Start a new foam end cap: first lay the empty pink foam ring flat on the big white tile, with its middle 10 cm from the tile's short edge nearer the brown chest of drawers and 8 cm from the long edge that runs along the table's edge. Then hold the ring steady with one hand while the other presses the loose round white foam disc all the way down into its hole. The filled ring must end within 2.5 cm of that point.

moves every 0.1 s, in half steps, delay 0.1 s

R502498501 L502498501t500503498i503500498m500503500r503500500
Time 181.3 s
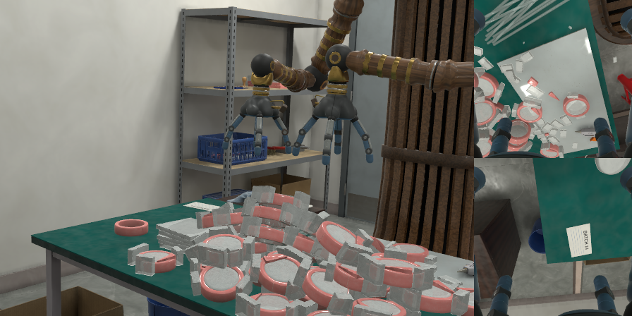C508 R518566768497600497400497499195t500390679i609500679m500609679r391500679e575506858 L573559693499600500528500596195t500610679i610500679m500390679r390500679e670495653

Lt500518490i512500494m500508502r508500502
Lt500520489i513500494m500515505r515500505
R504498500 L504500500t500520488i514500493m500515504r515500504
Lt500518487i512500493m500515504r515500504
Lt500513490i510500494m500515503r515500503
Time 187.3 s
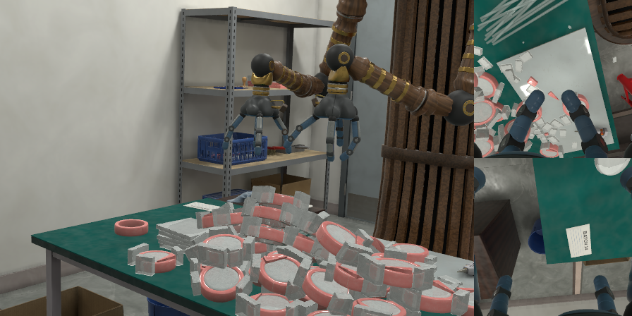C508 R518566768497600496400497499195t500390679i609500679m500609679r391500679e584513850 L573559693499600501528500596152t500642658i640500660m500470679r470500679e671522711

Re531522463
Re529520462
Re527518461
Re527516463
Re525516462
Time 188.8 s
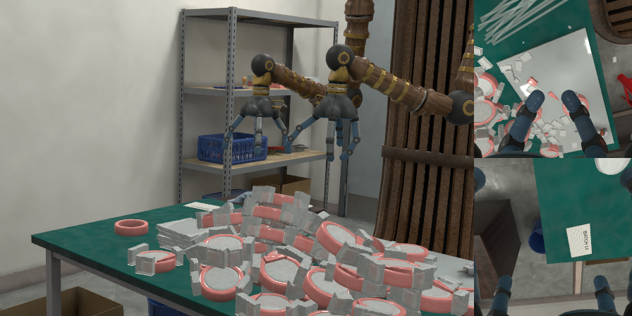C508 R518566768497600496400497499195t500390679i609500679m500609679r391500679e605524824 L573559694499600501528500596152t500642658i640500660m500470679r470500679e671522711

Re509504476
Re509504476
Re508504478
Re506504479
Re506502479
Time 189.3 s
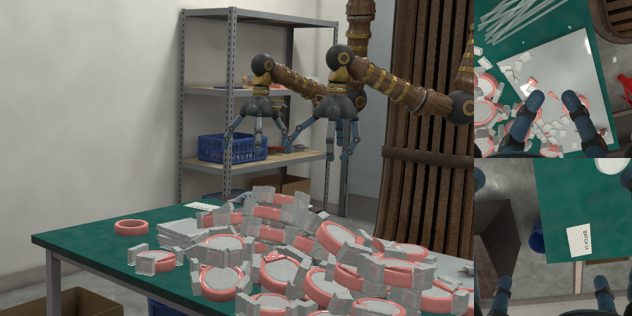C508 R518566768497600496400497499195t500390679i609500679m500609679r391500679e607524820 L573559694499600501528500596152t500642658i640500660m500470679r470500679e671522711

hold
Re505502481
hold
Re505502481
hold
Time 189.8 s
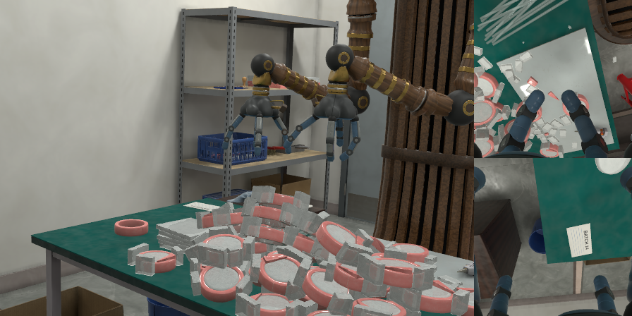C508 R518566768497600496400497499195t500390679i609500679m500609679r391500679e610525815 L573559694499600500528500596152t500642658i640500660m500470679r470500679e671522711

Re505502481
hold
Re504502482
hold
Re504502482
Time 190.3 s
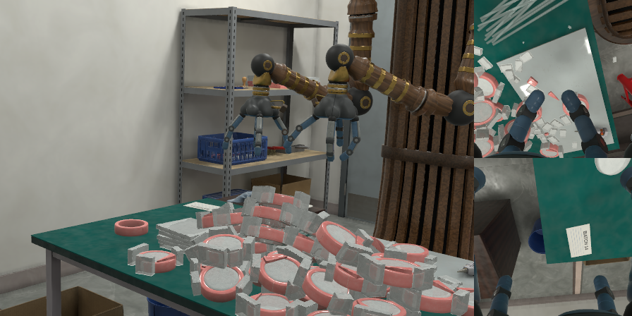C508 R518566768497600496400497499195t500390679i609500679m500609679r391500679e611525812 L573559694499600501528500596152t500642658i640500660m500470679r470500679e671522711

R494496493500502500500t500505500i495500500m500495500r505500500 L510498497502498501500
R479496483497506497500t500511500i489500500m500489500r511500500 L521498495505494504500
R467496468493510495500t500511500i489500500m500489500r511500500 L531496492507492505500
R457494460492516493500t500509500i489500500m500489500r511500500 L536496490509490505500
R445492454491520490500t500506500i496500500m500496500r504500500 L539496487512488507500
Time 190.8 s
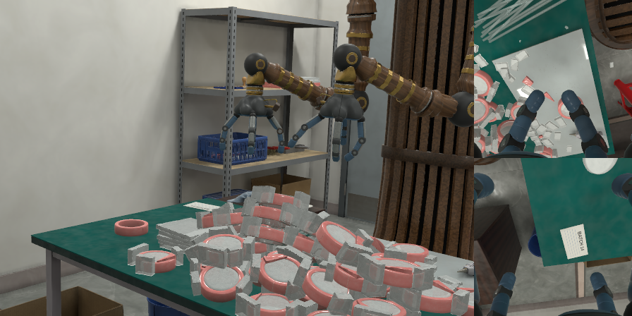C508 R512566763500600493400500505177t500401679i598500679m500598679r402500679e606526806 L578558692496600504524497597152t500642658i640500660m500470679r470500679e675523713

R435492446486524491500t500505500i496500500m500496500r504500500 L544496487514484509500
R432494442485528490500t500499500i499500500m500499500r501500500 L545494487514482509500
R434492443483528489500t500498501i493500501m500493501r508500501 L550494487515482510500
R436492444480528490500t500498500i499500500m500499500r501500500 L550494487517480513500
R437492446479530492500 L550496487516478515500
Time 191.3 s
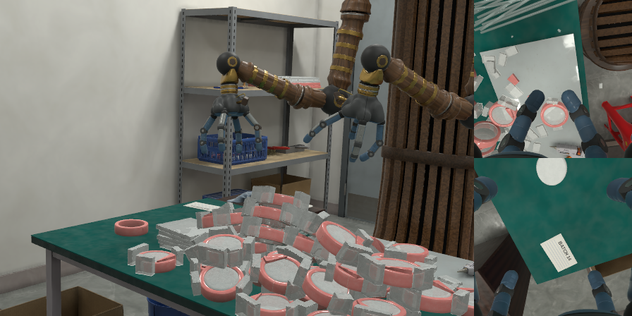C508 R494564747508598480405513528168t500404680i592500680m500592680r409500680e586524794 L589557689485598516509485598152t500642658i640500660m500470679r470500679e686525719

R439492447479530494500t500505500i497500500m500497500r503500500 L548496486516480515500
R441492448478530496500t500502499i500500499m500500499r500500499 L547496488516480515500
R442494450478530496500t500502500i498500500m500498500r502500500 L547496488513480516500
R444494451478530496500t500505500i494500500m500494500r505500500 L545498487513480516500
R446494452479530499500t500501500i501500500m500501500r499500500 L545498489513480518500e542496537
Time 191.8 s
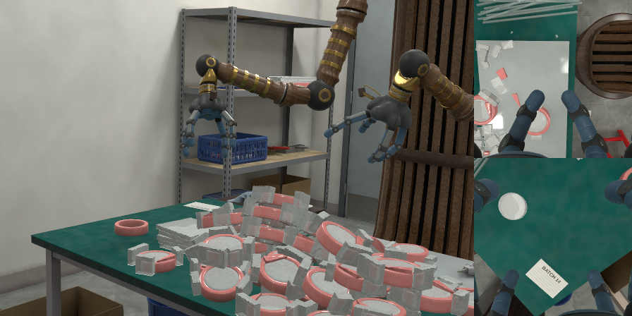C508 R476563732506591459418528550164t500407679i591500679m500591679r410500679e572520786 L601555686467591525493471596152t500642658i640500660m500470679r470500679e699526730

R446494452478532500500 L545498489513480518500e540494541
R444494449478532502500 L547496488513480518500
R446494450478530502500 L547496488510478519500
R446494450477530504500 L545496489510478519500
R444496451476532506500 L545498489510480519500
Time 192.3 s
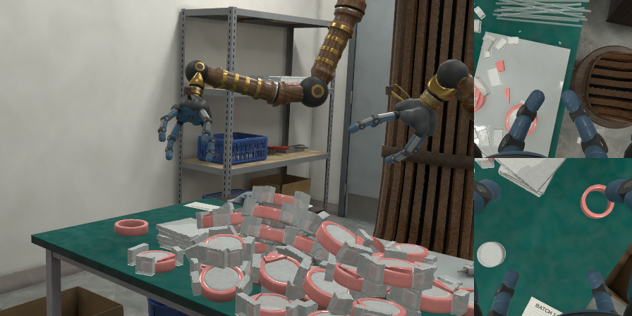C508 R460562717494581442435540564163t500408679i591500679m500591679r409500679e566517781 L612554682447581526481458589152t500642658i640500660m500470679r470500679e709524743

R443496448478532507500 L547498490507480520500
R441494446478532507500 L548498491507480520500
R441494446479530509500 L547498490507480520500e521482546
R442496444481530510500 L545498489506482519500e531482537
R441494446481530510500 L542498490504484517500e530484533
